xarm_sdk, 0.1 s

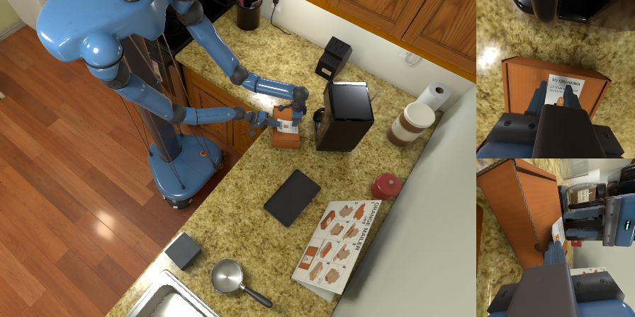R 572 266 86, 79 51 -34, 29 18 94, 0. L 636 331 100, 4 3 -100, 54 -84 -1, 36. Base. Camera 916 -580 1458, -25 36 -90, 80 60 2
right.set_servo_cartesian([572.5, 266.1, 86.1, 110.2, -0.2, 122.9])
right.set_gripper_position(1)
left.set_servo_cartesian([636.1, 330.9, 99.5, -179.7, -3.1, 32.9])
left.set_gripper_position(323)
base.move(0.0, 0.0, 0.0)

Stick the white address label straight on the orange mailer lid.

right.set_servo_cartesian([572.4, 266.0, 85.8, 110.2, -0.1, 122.9])
right.set_gripper_position(0)
left.set_servo_cartesian([647.0, 318.1, 87.5, -180.0, -2.2, 33.0])
base.move(-0.1, 0.0, 0.0)
